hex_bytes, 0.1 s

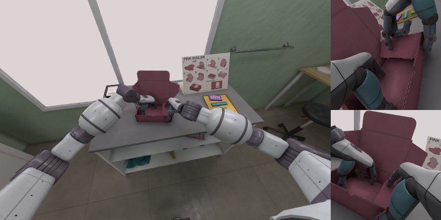R 10 571 489, -38 91 15, -8 -20 98, 58, tips 22 3 153, 22 109 155, 9 54 89. L -114 613 533, 0 100 0, -71 0 -71, 59, tips 22 -4 153, 22 -113 155, 9 -54 93. Base. Head -8 49. Camera 636, 0 75 66, 100 0 0

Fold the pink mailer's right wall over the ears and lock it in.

7FB80C7FC8417378568648008008007FF80F80280080080080080080080080080076A800800800800800800800800800800800800800800
